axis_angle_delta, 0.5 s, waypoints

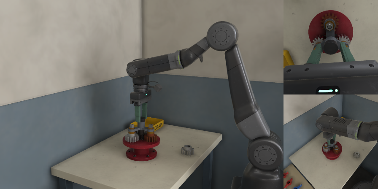R 567 -67 973, 0 0 -100, 12 99 0, 47. Base. Camera 103 1085 1347, 36 -91 -21, -93 -37 -1

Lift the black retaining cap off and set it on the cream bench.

position: 0.0 0.0 0.8; gripper: 0.1
